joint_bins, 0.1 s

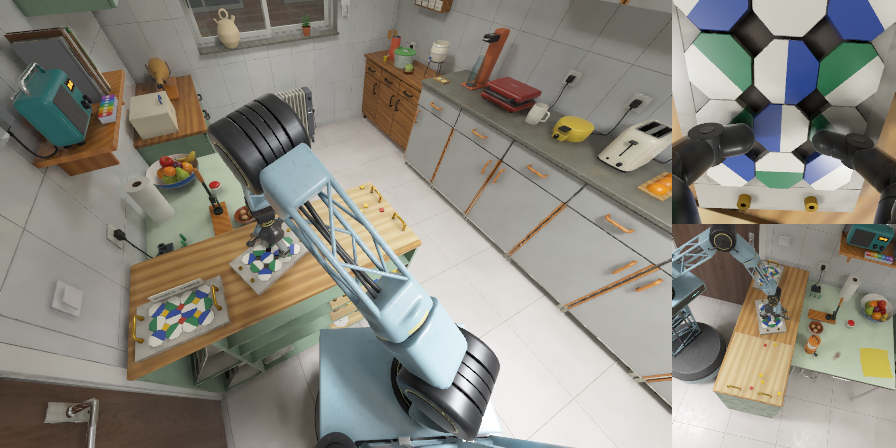R joints -48 50 -11 101 17 30 -20, 575 433 38, 0 0 -100, 69 72 0, 48, tips 0 -37 159, 30 121 160, 0 34 161, -30 122 159. Torso joints 623. Base. Camera 16 201 907, 62 -3 -79, -4 -100 0

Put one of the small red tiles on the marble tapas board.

130 125 128 129 127 130 127 66 128 131 128 128 128 128 128 125 128 128 128 128 128 128 128 128
